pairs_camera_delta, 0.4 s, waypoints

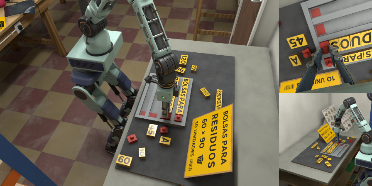R 120 82 974, 9 66 75, 28 -74 62, 24. Base. Camera 869, -8 -66 -75

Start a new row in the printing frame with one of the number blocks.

position x=-29 y=+14 z=-32 grip=+29 | base forward=+0 left=+0 turn_left=+0.0
